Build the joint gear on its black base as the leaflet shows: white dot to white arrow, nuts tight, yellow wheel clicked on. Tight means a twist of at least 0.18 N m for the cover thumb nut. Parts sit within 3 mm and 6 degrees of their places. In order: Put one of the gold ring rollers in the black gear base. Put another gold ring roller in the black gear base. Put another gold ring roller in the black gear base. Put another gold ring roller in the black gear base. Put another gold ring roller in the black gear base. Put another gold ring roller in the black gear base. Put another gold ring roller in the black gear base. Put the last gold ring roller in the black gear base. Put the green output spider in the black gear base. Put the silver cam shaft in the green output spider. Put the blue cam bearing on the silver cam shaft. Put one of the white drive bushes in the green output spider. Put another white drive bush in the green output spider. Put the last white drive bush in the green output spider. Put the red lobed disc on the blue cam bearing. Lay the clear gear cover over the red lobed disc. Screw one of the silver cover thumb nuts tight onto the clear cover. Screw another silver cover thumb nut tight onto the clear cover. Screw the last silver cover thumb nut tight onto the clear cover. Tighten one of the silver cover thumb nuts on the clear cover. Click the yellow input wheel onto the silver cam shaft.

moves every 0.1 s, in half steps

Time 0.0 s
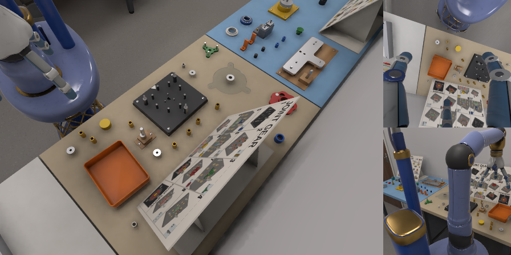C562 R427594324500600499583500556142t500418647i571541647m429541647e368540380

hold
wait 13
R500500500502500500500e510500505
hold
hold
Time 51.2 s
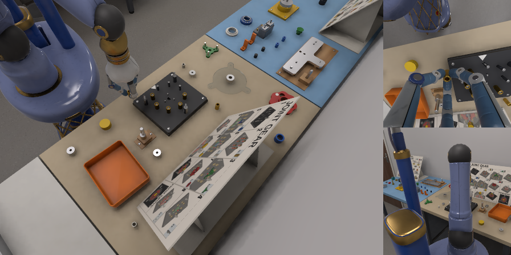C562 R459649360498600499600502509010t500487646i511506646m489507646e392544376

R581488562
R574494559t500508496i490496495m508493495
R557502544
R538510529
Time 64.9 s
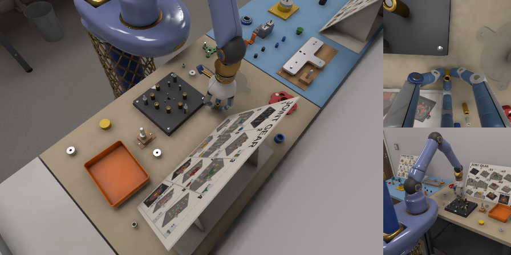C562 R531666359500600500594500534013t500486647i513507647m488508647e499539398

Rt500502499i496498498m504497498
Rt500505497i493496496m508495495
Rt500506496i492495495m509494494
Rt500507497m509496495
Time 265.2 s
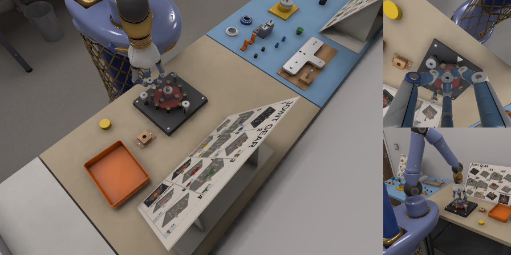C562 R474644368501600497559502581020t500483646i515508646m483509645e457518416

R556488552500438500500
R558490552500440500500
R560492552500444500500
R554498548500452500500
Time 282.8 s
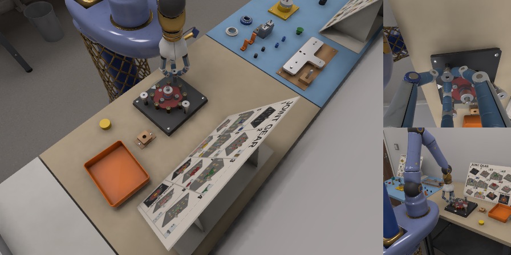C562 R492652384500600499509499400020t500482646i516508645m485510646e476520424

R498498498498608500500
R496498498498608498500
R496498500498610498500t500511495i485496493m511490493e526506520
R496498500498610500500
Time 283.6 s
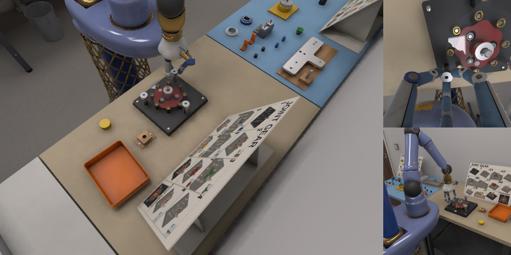C562 R492652384500600499400500495020t500481646i514509645m483508646e487523432

R498498500498608500500
R498498500498602500500i488494494m514492492
R498498500500564500500
R498498500500524500500
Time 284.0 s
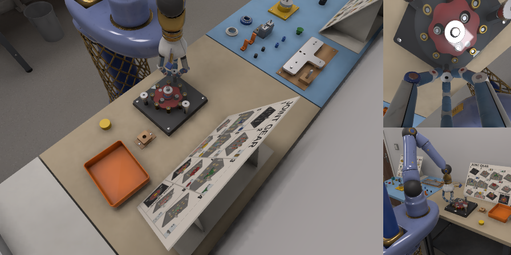C562 R491652384500600499418500558020t500482646i514509645m483508646e493527436

Rt500509495i491495495m512493493
Rt500508496i493496496m510494495
Rt500507497i494497497m509495496
R498498500500500500500t500503499i498499499m503498499
Rt500499500i500501500m499500500
R498498500500496500500t500499500i501501500m499501500
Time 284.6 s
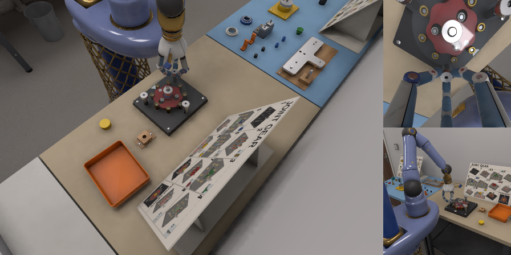C562 R491652384500600499420500560022t500480646i515509645m482509647e493527437

R500500500500484500500t500499500i501501500m499501500
R500500500500448500500t500498500i502501500m499501500
R500500500500410502500t500497500i503502500m497502500
R498500500500392502500
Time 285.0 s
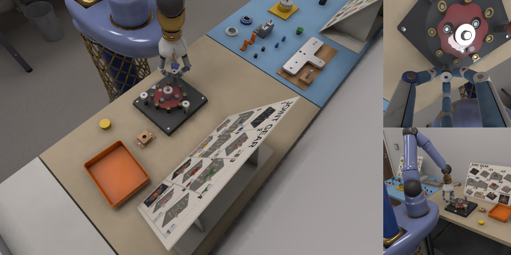C562 R491652384499600498404500527027t500477646i517511645m480510647e490525434

R500500500502390500500i502501500
R500498500502390500500t500499500i503501501m499501500
R500498498502390500500t500499500i503501501m500501500
R500500500502390500500t500499500m500501500
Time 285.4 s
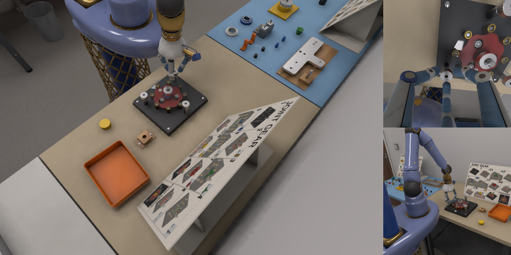C562 R491652384500600499410499457032t500476646i520512646m478511647e482522429

R500500500500392500500t500499500m500501500
R500498500500390500500
R500498500502390502500
R500500500502390502500i501500500
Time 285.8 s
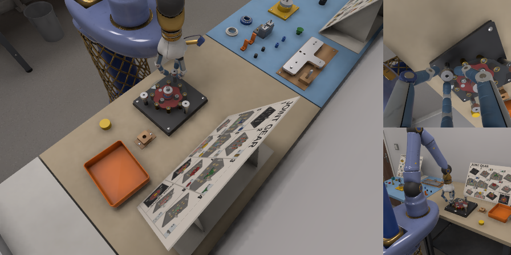C562 R491652384500600499479499402034t500475646i521512646m478512647e477520425

R500500500502390500500
R500500500502392500500
R500500500500390500500
R500500500500390500500e490500495
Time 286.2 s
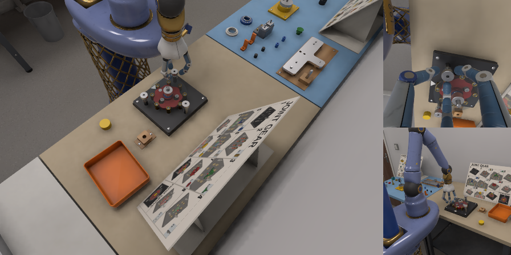C562 R491652384500600499556499417034t500475646i522512646m478512647e473519422

R500498500502390502500
R500498500502390502500
R500500500502390500500
R500500500502392500500
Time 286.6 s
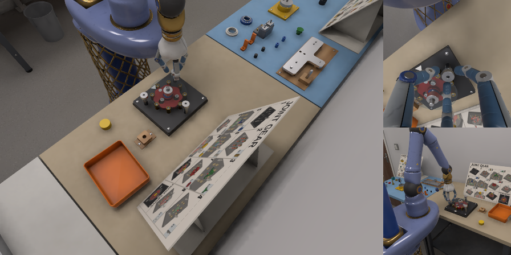C562 R491652384500600499599500484034t500475646i522512646m478512647e471519420

R500500500500390500500
R500500500500390500500
R500500500500390500500
R500500500502390500500
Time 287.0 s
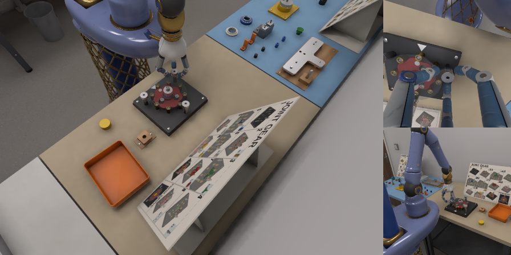C562 R491652384500600499585501552034t500475646i522512646m478512647e468519418

R500500502502398502500
R500498500500436500500
R500498500500476500500
hold
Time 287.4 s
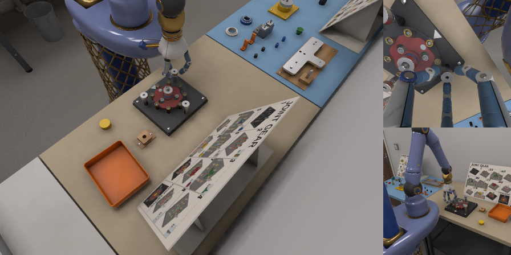C562 R491652384499600499541501591034t500475646i522512646m478512647e466519417

hold
R500500500500504500500t500502500i498499500m503499500
R500500500500506500500t500504500i496498500m505498500
R500502500500508500500t500504500
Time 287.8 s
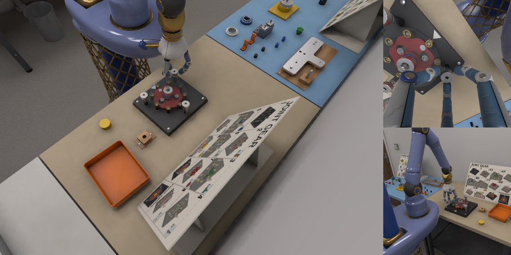C562 R491652384499600499543501590030t500477646i520511646m480512647e466519416

R500502500500508500500t500504500i496498500m505497500
R500500500500512500500t500504500i496498500m500499499
R500500500500522500500t500501499i498499499m503498498
R500500500498556500500t500504498i494497497m508495496
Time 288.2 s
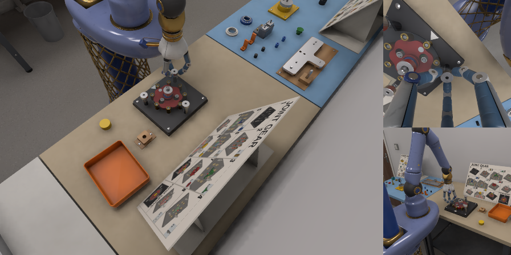C562 R491652384499600499552501586024t500481646i517509646m482511647e467519416

R500500500498590500500t500505498i493496496m510494496
R498498500498604500500t500506498i491495496m511493495
R498498500500608498500t500507497i490495495m511492494
R498500500500608498500t500507496i488495494m512490493
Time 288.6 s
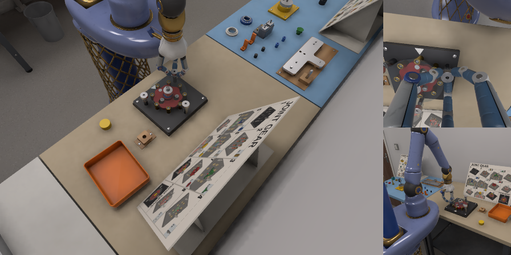C562 R491652384500600499595501531021t500482645i516508645m484511646e469519418

R498500498500608500500t500509496i486494493m513489492
R498498498500610500500m514488492
R498498500498608500500i485493492e519500517
R498498500498608500500m513489492
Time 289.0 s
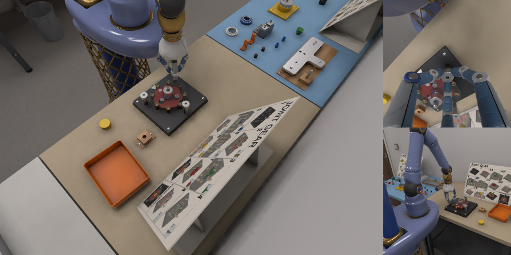C562 R491652384500600499588500453020t500483645i516508646m485511646e472520421

R498498500500608500500i485494492
R498498498500610500500
R498498498498610500500
R498498498498608500500
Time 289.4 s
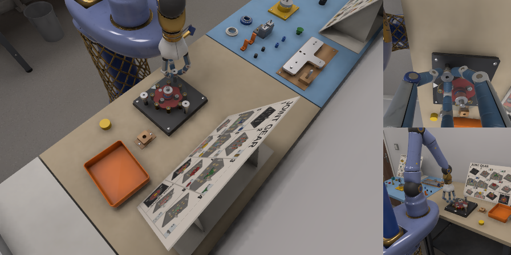C562 R492652384500600499527499404020t500482646i516508645m485510646e476520423

R496498500498608500500
R496498500498608500500
R498498500498608498500
R498498500498608498500
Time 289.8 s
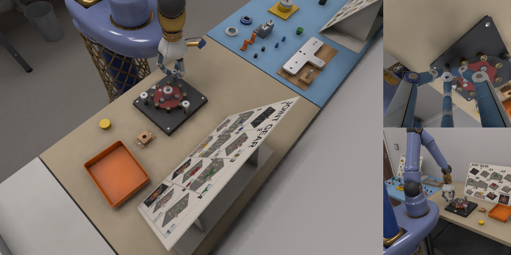C562 R492652384500600499450499413020t500482646i516508645m485510646e479521426

R496498498500610500500
R498498498500610500500e532512526
R498498500498608500500t500511495i485496493m512491493
R498498500498608500500
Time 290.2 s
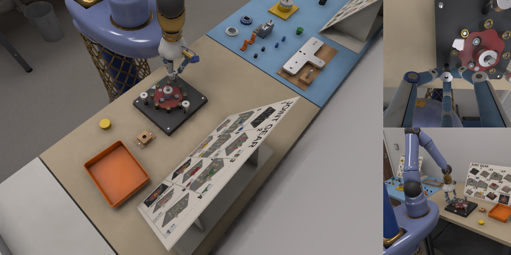C562 R491652384500600499403500476020t500481646i516507645m485509646e485523431

R498498500498608500500
R498498500498608500500
R498498500498602500500i488495494m514491492
R498498498500564500500
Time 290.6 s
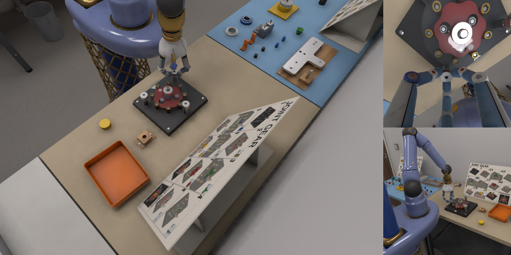C562 R491652384500600499410500543020t500481646i515508645m484508646e493527436

R498498498500524500500
Rt500509495i491496495m512493493
Rt500511495i489495495m514492493
Rt500509496i491496496m511493494
Rt500503499i497499499m504497498
R498498500500500500500t500499500i501500500m499500500
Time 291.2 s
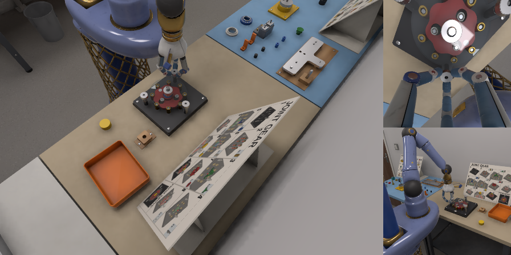C562 R491652384500600499420500560022t500481646i515508645m483509646e494527437

R500500500500496500500t500499500i501501500
R500500500500482500500t500498500i502501500m499501500
R500500500500446500500t500498500i502501500m498501500
R498500500500410502500t500497500i503502500m497502500
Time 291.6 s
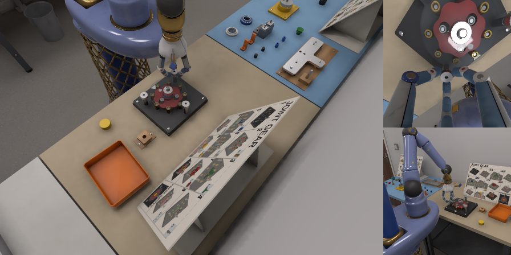C562 R491652384500600498407500537027t500478646i517510646m481510647e492526435

R498498498500394502500
R500498500502390500500
R500500500502390500500t500499500i502501500m499501500
R500500500502390500500i502501501m499501500
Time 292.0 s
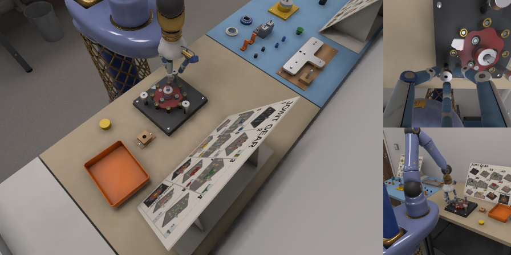C562 R491652384500600499409499458032t500476646i520511646m479512647e484523430

R500498500502390502500t500499500i502501501
R500498500500390500500i502501501
R500500500502390500500m500501500
R500500500502390500500
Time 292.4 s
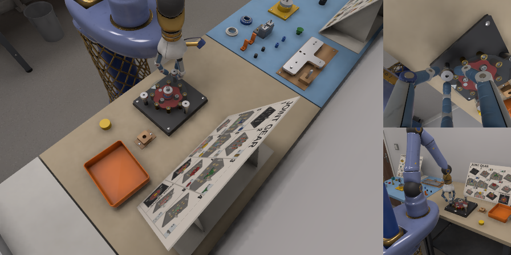C562 R491652384500600499468499405034t500475646i522512647m478513647e478521426

R500500500502390500500
R500500500502390500500
R500500500500390502500
R500498500500390500500
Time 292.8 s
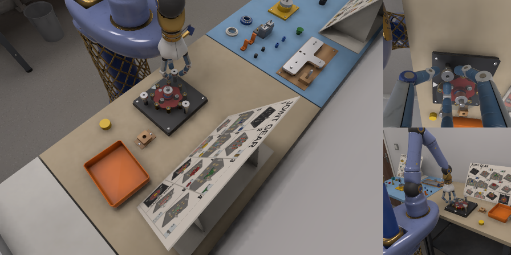C562 R491652384500600499538499408034t500475646i522512647m478513647e474520423

R500498502502390500500
R500500500502390502500
R500500500502390502500e495500490
R500500500502390500500
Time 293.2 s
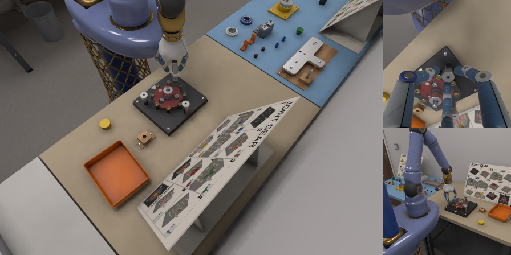C562 R491652384499600499597501474034t500475646i522512647m478513647e471520420

R500500500502390500500
R500500500500390500500
R500500500500390500500
R500500500502392500500
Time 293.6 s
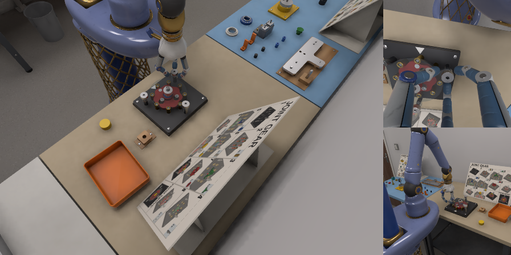C562 R491652384499600499585501552034t500475646i522512647m478513647e468519418

R500498500502390500500
R500498500500398500500
R500500500500436500500
R500500500500476500500
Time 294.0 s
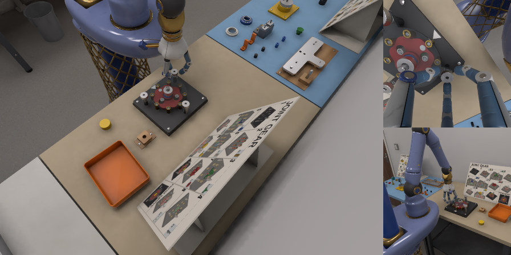C562 R491652384499600499542501591034t500475646i522512647m478513647e466519416

hold
hold
R500500500500504500500t500502501i497499500m502498500
R500500500500506500500t500504501i496498500m504497500
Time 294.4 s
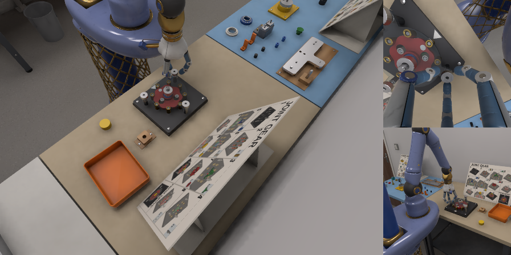C562 R491652384499600499542501591032t500476647i521512647m479512647e466519416

R500500500500508500500t500504500i495498500m504497500
R500500500500508500500t500506500i496497500m505497500
R500500500500512500500t500502499i498499499m502499499
R500500500500522500500t500505498i494496497m507496497
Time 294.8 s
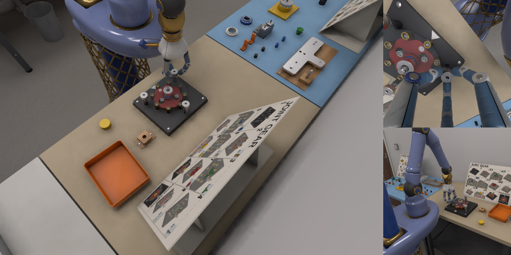C562 R491652384499600499550501587024t500481647i517510646m482510647e466519416

R498500500500556500500t500508496i489494494m511493494
R500500500500590500500i490495495
R500500500498604500500i490495495m511492494
R498500500498608500500t500508496i488495494m512491493
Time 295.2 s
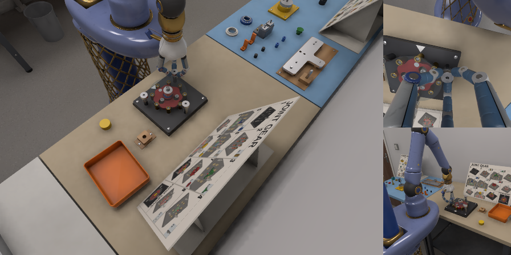C562 R491653384499600499587501549021t500483646i516508646m484511646e468519418

R500500500500608500500t500509496i487494493m513490492
R498500498500608500500i486494493m514489492
R498498498498610500500t500509496e517502515
R498498500498610500500i485494492m513489492
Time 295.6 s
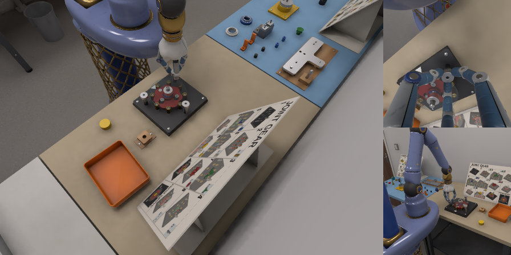C562 R491653384499600499592500462020t500483645i516508646m485511646e471520420

R498498498498608498500
R498498498498608498500
R498498498500608500500
R498500498500608500500
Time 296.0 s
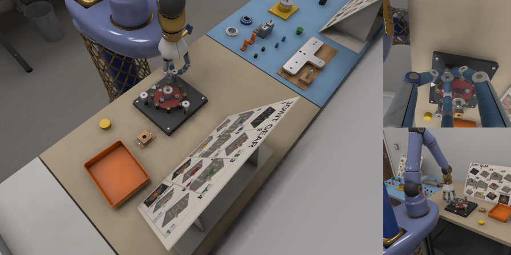C562 R492653384500600499546499411020t500483645i517508646m485510646e474520422

R498498498498608500500m511489492
R496498498498608500500e521504519
R496500498498608500500
R498498500498608500500t500511495i484496493m511491494
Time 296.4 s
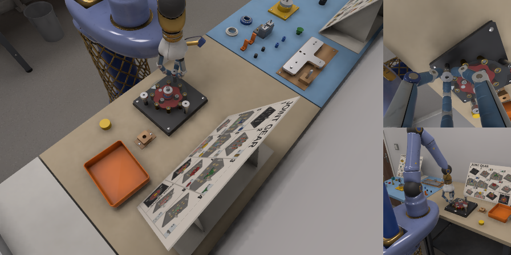C562 R492653384500600499469499405020t500482646i516507645m485509645e479521425

R496498500498608500500
R496498500498608500500
R496498500498610498500
R496500500498610498500
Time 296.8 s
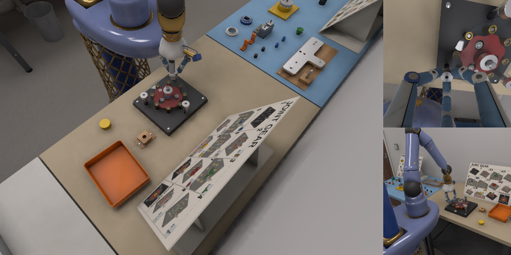C562 R492653384500600499406500466020t500482646i515508645m484508646e484522429

R496500500498608500500e538516527
R498498500500608500500
R498498500500608500500
R498500500498600500500i487495493
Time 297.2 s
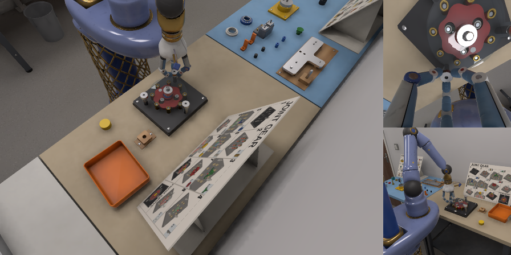C562 R491653384500600499406500534020t500481646i514509645m483508646e491526435

R498500500498564500500
hold
Rt500509495i491495495m511494494
Rt500508496i493496496m510495495
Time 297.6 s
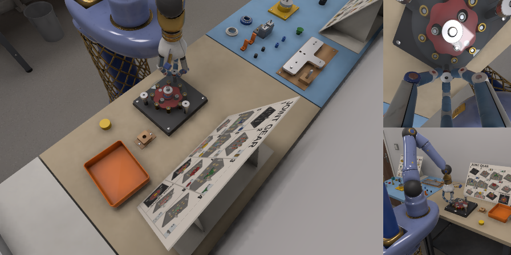C562 R491653384500600498419501559020t500481646i514509645m483508646e494527437

R498498500500500502500t500507497i494497497m508496496
Rt500502499i498499499m503498499
R500498500500502500500t500500501i500501500m499500500
R498500500500496500500t500499500i501501500
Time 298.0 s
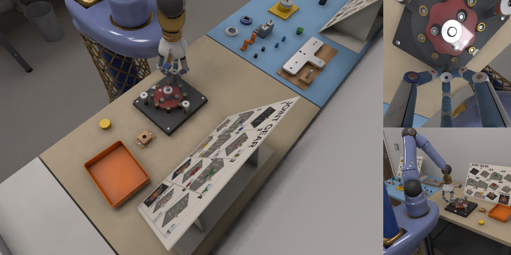C562 R491653384499600499420500560023t500480647i515509646m481508646e495528437

R498500500500484500500t500499500i501501500m499501500
R500500500500446500500t500498499i502501500m498501500
R500500500502410500500t500497500i503502500m497502500
R500498500502392500500t500497500
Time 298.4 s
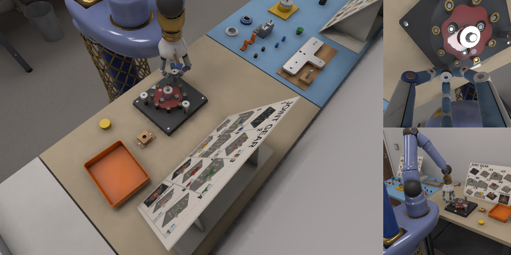C562 R491653384500600499401500517029t500477646i517511645m479510646e491525434

R500498500500388500500t500498500
R500500500500388500500i503501501m499502500
R500500500502388502500t500499500i503501501m500502500
R500500498502390502500i503501501
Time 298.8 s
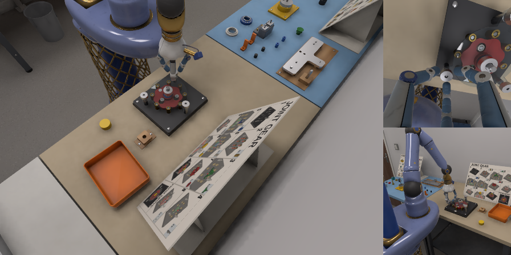C562 R491653384499600499421499439033t500475646i520512646m478512646e483522429

R500498500502390500500m500501500
R500498500502390500500
R500500500500388500500
R500500500500388500500
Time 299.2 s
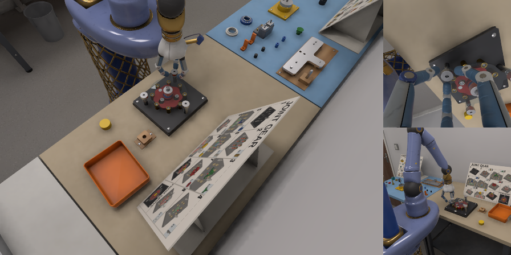C562 R491653384500600498491498400034t500475646i521512646m478512646e478521425

R500500500502390500500
R500500500502390502500
R500500500502390502500
R500498500502388500500
